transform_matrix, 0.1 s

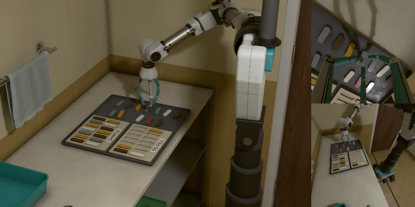R 513 -443 37, 0 0 -100, -100 7 0, 38, tips 0 -26 199, 22 13 200, -22 13 199. Base. Camera -88 1541 1188, 24 -84 -48, -96 -27 -1
matrix: -0.070 -0.998 0.000 0.513 -0.998 0.070 -0.003 -0.443 0.003 0.000 -1.000 0.037; gripper: 0.038; thumb: 0.000 -0.026 0.199; index: 0.022 0.013 0.200; middle: -0.022 0.013 0.199
base: 0.000 0.000 0.000

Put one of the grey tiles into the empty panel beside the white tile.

matrix: -0.070 -0.998 0.000 0.512 -0.998 0.070 -0.003 -0.442 0.003 0.000 -1.000 0.025; gripper: 0.036; thumb: 0.000 -0.024 0.199; index: 0.020 0.012 0.200; middle: -0.020 0.012 0.199
